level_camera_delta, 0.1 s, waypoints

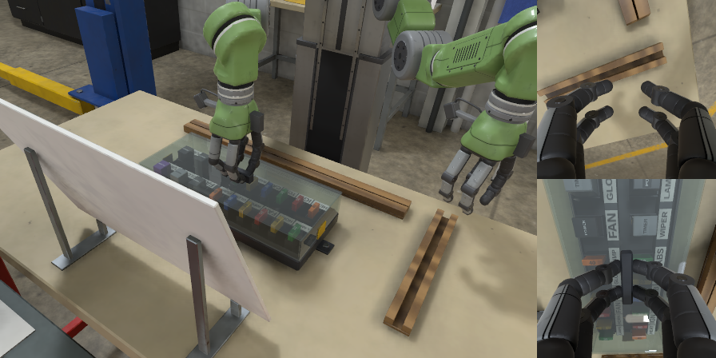R -42 441 621, 0 100 1, 54 -1 84, 7, tips 19 -11 145, 18 12 145, -18 12 145, -18 -11 145. L 346 407 521, -4 100 -2, 82 5 56, 33, tips 18 25 147, 18 -25 147, -18 -25 146, -18 25 147. Base. Camera 530, 2 59 80, 100 -4 0

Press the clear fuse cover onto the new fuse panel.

R501501501498500501493t500500499i500499500m500499500r500501500 L500499501500501500501i500500500m500501500r500500500 B499500500
